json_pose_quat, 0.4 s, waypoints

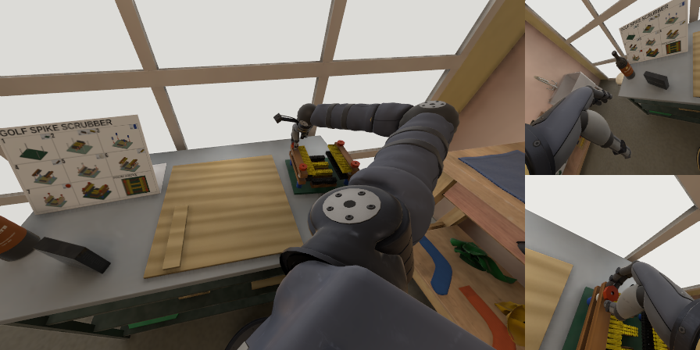R 397 -691 132, 0 0 -100, 54 -84 0, 24, tips 12 27 124, 24 66 125, 6 68 125, -10 42 56, -22 42 51. L 401 303 461, 0 0 -100, -100 0 0, 96, tips 15 12 123, 21 -106 124, 4 -106 125, -13 -107 122, -28 -104 102. Base. Head -52 44. Camera 101 -65 602, 44 -57 -70, -79 -61 0
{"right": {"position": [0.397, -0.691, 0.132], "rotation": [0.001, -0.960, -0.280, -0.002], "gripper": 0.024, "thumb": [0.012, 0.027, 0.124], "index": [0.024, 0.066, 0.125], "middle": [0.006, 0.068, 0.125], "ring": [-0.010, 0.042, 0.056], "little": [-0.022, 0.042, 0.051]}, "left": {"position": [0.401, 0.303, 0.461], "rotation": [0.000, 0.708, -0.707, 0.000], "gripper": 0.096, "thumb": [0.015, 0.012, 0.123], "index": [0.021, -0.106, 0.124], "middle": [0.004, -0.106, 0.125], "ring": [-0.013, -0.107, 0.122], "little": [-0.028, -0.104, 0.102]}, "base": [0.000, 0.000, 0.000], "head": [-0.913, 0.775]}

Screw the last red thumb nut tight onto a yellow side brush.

{"right": {"position": [0.396, -0.692, 0.133], "rotation": [0.000, -0.985, -0.171, -0.002], "gripper": 0.009, "thumb": [0.019, 0.052, 0.116], "index": [0.022, 0.054, 0.121], "middle": [0.005, 0.055, 0.120], "ring": [-0.010, 0.043, 0.055], "little": [-0.021, 0.042, 0.051]}, "left": {"position": [0.401, 0.303, 0.462]}}
